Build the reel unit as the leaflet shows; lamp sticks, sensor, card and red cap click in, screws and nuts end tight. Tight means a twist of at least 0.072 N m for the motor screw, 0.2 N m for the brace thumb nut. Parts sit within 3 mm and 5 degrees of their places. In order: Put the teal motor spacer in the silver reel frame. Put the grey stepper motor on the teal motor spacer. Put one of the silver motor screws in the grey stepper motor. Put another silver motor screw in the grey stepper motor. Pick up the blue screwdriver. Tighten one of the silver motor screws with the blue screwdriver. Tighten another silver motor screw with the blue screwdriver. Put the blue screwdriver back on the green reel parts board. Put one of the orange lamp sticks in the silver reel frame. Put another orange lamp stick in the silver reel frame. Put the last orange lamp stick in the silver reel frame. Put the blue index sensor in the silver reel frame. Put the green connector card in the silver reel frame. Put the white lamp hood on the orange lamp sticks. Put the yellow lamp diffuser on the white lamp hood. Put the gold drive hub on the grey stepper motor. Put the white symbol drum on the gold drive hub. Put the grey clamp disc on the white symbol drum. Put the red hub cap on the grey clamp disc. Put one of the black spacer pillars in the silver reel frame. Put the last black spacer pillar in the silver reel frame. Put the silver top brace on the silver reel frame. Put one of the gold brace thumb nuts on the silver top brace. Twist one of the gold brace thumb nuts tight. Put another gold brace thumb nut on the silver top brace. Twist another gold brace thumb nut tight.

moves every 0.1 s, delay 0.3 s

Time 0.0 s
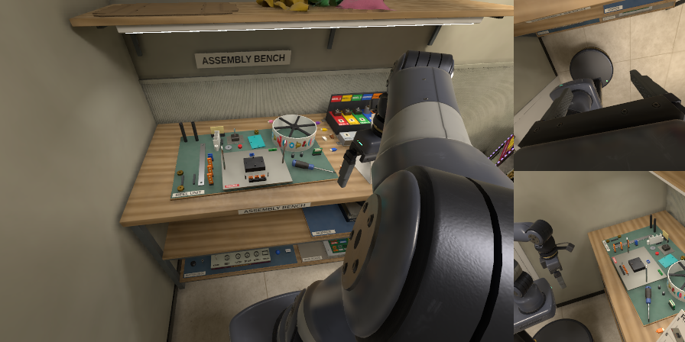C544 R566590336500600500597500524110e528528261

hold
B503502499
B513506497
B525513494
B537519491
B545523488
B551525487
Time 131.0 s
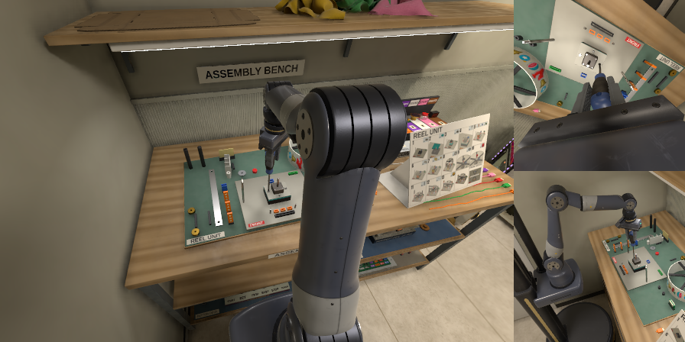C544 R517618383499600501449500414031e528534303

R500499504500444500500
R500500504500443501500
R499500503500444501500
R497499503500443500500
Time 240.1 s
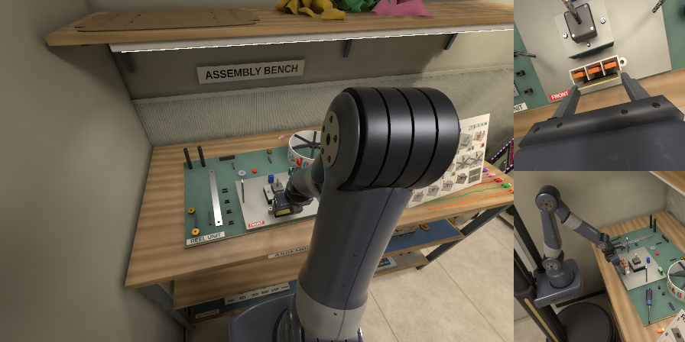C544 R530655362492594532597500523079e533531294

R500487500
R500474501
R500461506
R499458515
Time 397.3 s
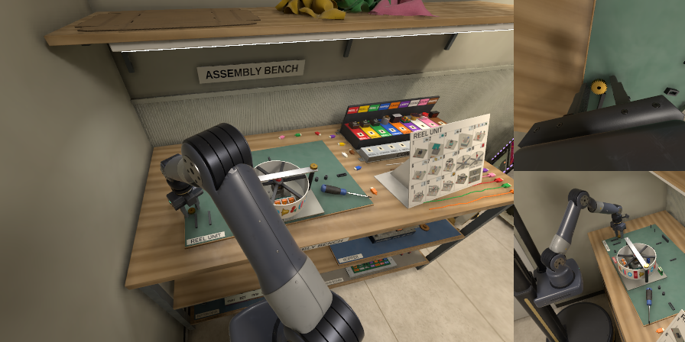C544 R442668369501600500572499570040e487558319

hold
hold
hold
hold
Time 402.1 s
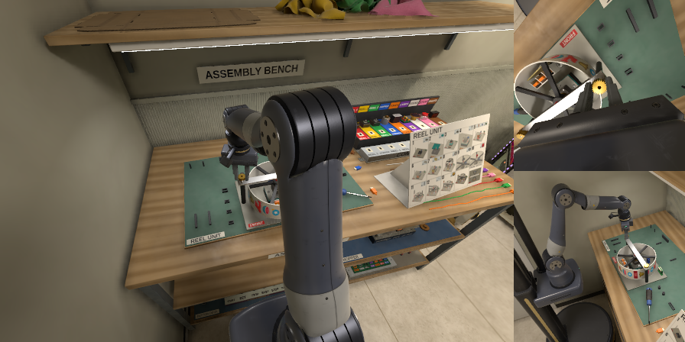C544 R491632378500600500401500511026e518537307

R501503499
R501504499
R501504499
hold
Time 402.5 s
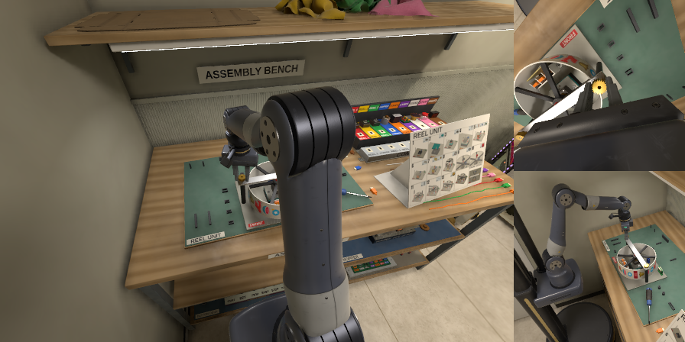C544 R491633378500600500401500511026e518537308

hold
R501500499500525499504
R501500499500550499500
R501500499500559500500
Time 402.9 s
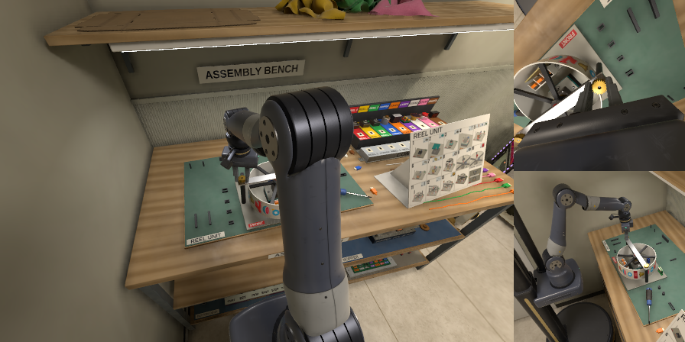C544 R491635378500600500401500511026e518538308

R501499499500560500500
R501499499500560500500
R501499499500556500500
R501499499500543500500
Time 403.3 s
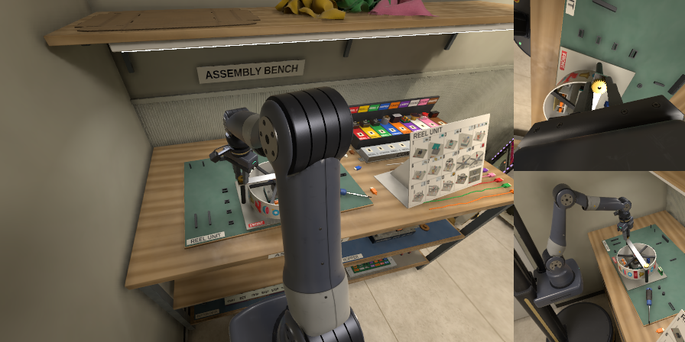C544 R491635378500600500431500572026e518538308

R501499499500529500500
R501499499500522500500
R501499499500520500500
R501499499500520500500
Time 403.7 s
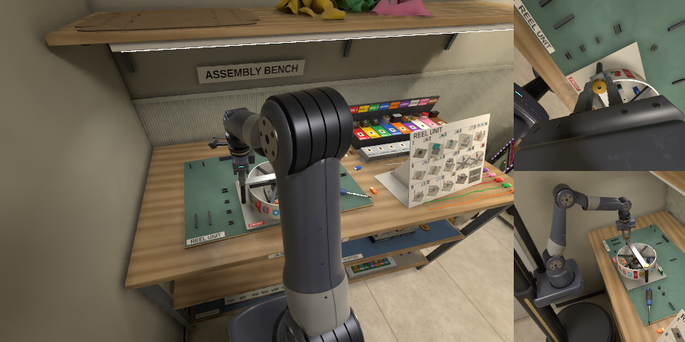C544 R491635378500600500495500600026e518538308

R501499499500522500500
R501499499500536500500
R501500499500551500500
R501500499500558500500
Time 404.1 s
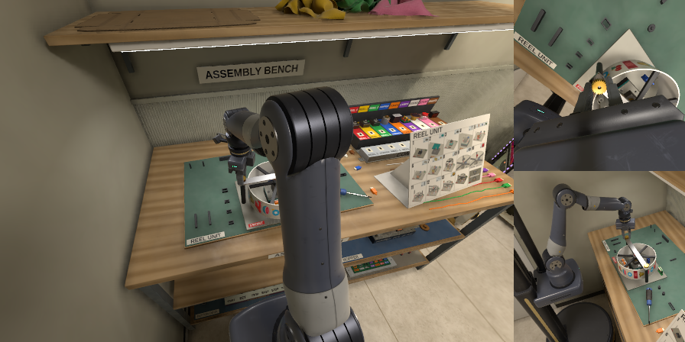C544 R491635378500600500527500596026e518538308

R501500499500557500500
R501500498500543500500
R501500498500529500500
R501500499500521500500
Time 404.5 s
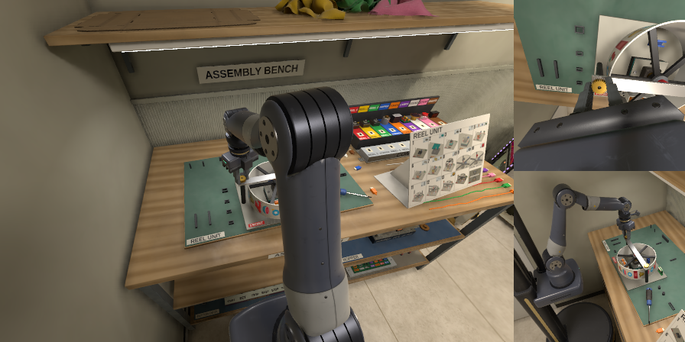C544 R491635378500600500585500553026e518538308

R500500499500520500500
R500500499500519500500
R501500499500522500500
R501500499500536500500
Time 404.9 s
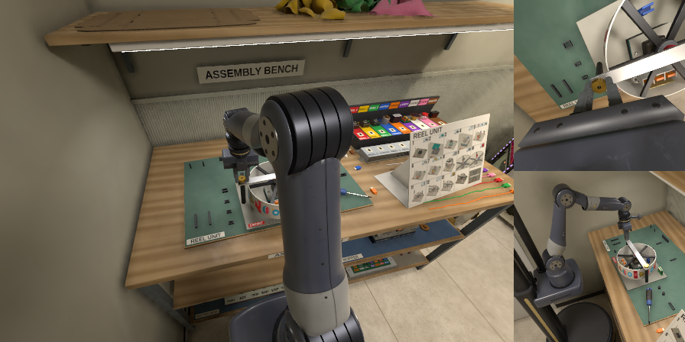C544 R491635378500600500599500512026e518537308

R501500499500549500500
R501500499500541500500
R501500499500528500500
R501500499500522500500
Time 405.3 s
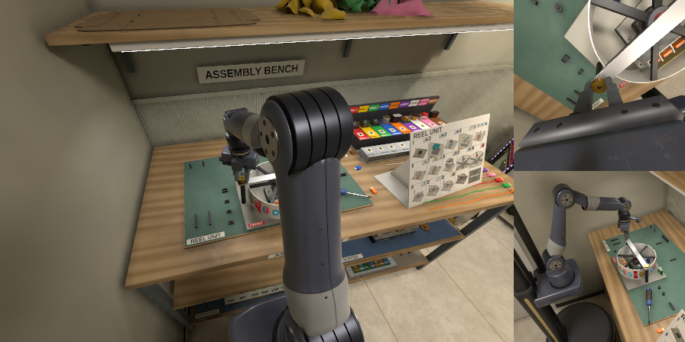C544 R491635378500600500594500467026e518537308

R501500499500519500500
R501500499500519500500
R501500499500522500500
R501500499500537500500
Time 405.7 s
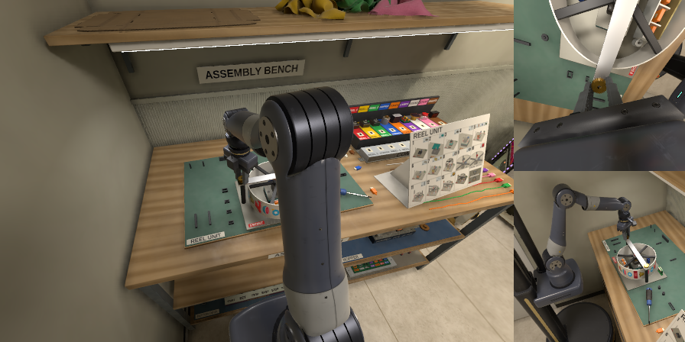C544 R491635378500600500571500430026e518537308

R501500499500551500500
R501500499500557500500
R501500499500560500500
R501500499500560500500
